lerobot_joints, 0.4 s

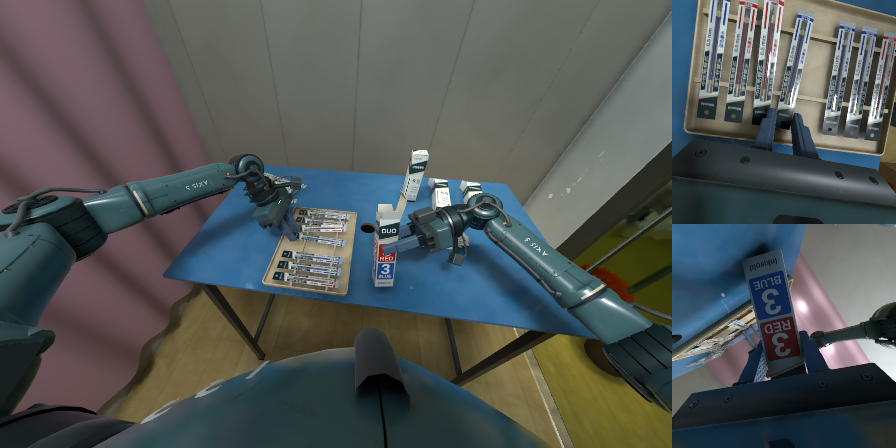R joints 46 35 -49 85 -57 76 125, 445 -50 99, -28 91 -32, -92 -15 37, 42. L joints 72 45 -81 82 -81 72 -62, 518 189 22, -3 -40 -91, -100 6 0, 22. Torso joints 341. Base. Camera 110 12 473, 71 10 -70, 14 -99 0
{"right_j1.pos": 45.8, "right_j2.pos": 35.2, "right_j3.pos": -49.1, "right_j4.pos": 85.0, "right_j5.pos": -56.9, "right_j6.pos": 75.6, "right_j7.pos": 125.3, "right_grip.pos": 38, "left_j1.pos": 71.5, "left_j2.pos": 45.0, "left_j3.pos": -80.6, "left_j4.pos": 81.9, "left_j5.pos": -81.2, "left_j6.pos": 72.3, "left_j7.pos": -61.5, "left_grip.pos": 20, "t1.pos": 341.0, "forward.pos": 0.0, "left.pos": 0.0, "turn_left.pos": 0.0}

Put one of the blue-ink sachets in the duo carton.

{"right_j1.pos": 47.3, "right_j2.pos": 35.0, "right_j3.pos": -48.9, "right_j4.pos": 84.5, "right_j5.pos": -56.5, "right_j6.pos": 76.3, "right_j7.pos": 126.3, "right_grip.pos": 37, "left_j1.pos": 76.9, "left_j2.pos": 44.8, "left_j3.pos": -79.7, "left_j4.pos": 84.6, "left_j5.pos": -82.1, "left_j6.pos": 77.3, "left_j7.pos": -60.1, "left_grip.pos": 19, "t1.pos": 341.0, "forward.pos": 0.1, "left.pos": 0.0, "turn_left.pos": 0.0}
